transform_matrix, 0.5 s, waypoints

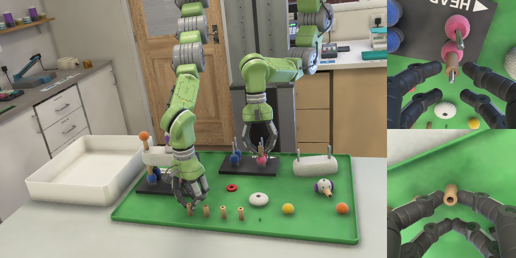R 650 -95 41, 0 1 -100, -34 -94 -1, 10, tips 18 -14 146, 18 12 146, -18 6 145, -18 -6 145. L 428 69 98, 17 3 -98, -16 99 0, 22, tips 18 19 146, 18 -19 146, -18 -18 146, -18 19 146. Base. Camera 1462 265 647, -85 -34 -40, -31 94 -15
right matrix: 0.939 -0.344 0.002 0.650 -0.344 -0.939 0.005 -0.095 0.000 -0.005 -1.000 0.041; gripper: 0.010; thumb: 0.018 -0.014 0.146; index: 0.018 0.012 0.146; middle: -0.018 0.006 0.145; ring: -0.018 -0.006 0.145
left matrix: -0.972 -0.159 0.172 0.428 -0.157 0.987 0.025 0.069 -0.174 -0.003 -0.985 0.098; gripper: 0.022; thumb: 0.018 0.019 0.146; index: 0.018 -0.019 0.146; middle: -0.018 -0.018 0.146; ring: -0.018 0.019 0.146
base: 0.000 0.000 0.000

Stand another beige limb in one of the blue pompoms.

right matrix: 0.939 -0.344 -0.002 0.650 -0.344 -0.939 -0.007 -0.096 0.001 0.007 -1.000 0.041; gripper: 0.000; thumb: 0.018 -0.003 0.142; index: 0.018 -0.004 0.139; middle: -0.018 -0.008 0.138; ring: -0.018 0.008 0.138
left matrix: -0.981 -0.086 0.174 0.440 -0.085 0.996 0.012 0.069 -0.174 -0.003 -0.985 0.128; gripper: 0.024; thumb: 0.018 0.020 0.146; index: 0.018 -0.020 0.146; middle: -0.018 -0.020 0.146
